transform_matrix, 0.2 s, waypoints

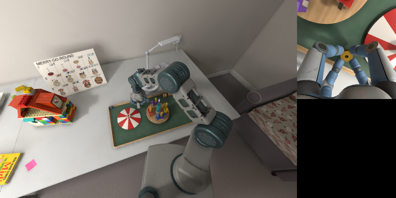R 476 315 779, 0 0 -100, -22 98 0, 25, tips 0 -22 157, 22 0 157, 0 22 157, -22 0 157. Base. Head 8 55. Camera 11 174 1525, 57 8 -82, 14 -99 0
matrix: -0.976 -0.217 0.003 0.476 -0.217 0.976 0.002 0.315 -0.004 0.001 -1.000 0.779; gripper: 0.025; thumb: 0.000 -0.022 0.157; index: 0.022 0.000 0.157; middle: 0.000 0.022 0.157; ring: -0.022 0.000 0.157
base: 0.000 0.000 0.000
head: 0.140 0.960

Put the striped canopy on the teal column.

matrix: -0.969 -0.246 0.003 0.473 -0.246 0.969 0.003 0.319 -0.003 0.002 -1.000 0.770; gripper: 0.010; thumb: 0.000 -0.015 0.154; index: 0.012 0.000 0.152; middle: 0.000 0.012 0.152; ring: -0.012 0.000 0.152
